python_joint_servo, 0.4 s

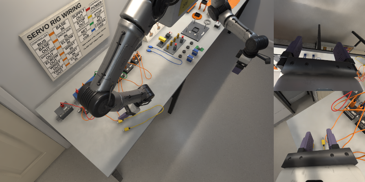R joints 0 59 -81 110 23 -109 12, 33 -445 898, -36 -78 -52, -91 42 0, 42. L joints 11 25 -32 104 27 -99 36, 403 198 944, 0 0 -100, 0 -100 0, 94. Torso joints 571. Base. Camera 339 -687 1760, -32 40 -86, 79 61 0
right.servo_j([0.000, 1.038, -1.413, 1.928, 0.396, -1.911, 0.203])
right.gripper.move(0.042)
left.servo_j([0.184, 0.431, -0.564, 1.822, 0.467, -1.731, 0.621])
left.gripper.move(0.094)
torso.move(0.571)
base.move(0.000, 0.000, 0.000)

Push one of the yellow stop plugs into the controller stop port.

right.servo_j([0.018, 0.844, -1.428, 1.591, 0.382, -1.897, 0.148])
right.gripper.move(0.023)
